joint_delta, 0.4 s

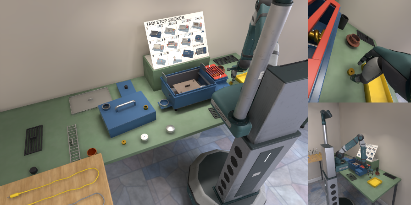R joints 27 44 133 -34 0, 451 -179 51, 0 0 -100, 89 -45 0, 25, tips 15 19 125, 16 74 126, 6 44 74. Torso joints 650. Base. Camera -532 672 960, 70 -18 -69, -28 -96 -3

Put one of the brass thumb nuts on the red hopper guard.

R498545483472502501t500500500i500500500m500500500 B500500500
